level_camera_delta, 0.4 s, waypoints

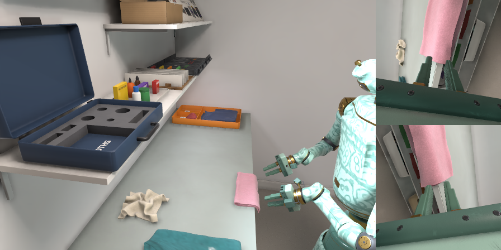R 421 765 1199, -89 46 3, -45 -88 12, 22. L 367 772 965, -80 47 37, 47 88 -12, 25. Base. Camera 1606, 0 38 92, 100 0 0

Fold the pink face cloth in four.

R504492512503488496507 L511497515498503503511 B500500500
